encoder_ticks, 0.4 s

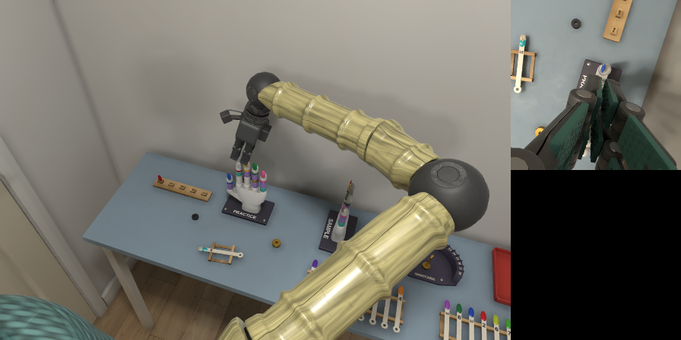R joints 118 52 60 103 -63 -69 -33, 742 -240 1022, 0 26 -96, 97 -24 -7, 3. Torso joints 632. Base. Camera -42 -338 1824, 67 5 -74, 8 -100 0
3391,2638,2728,3220,1327,1265,1668,3,632,0,0,2048

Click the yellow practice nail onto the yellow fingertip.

3377,2670,2738,3228,1343,1304,1638,4,632,0,0,2048
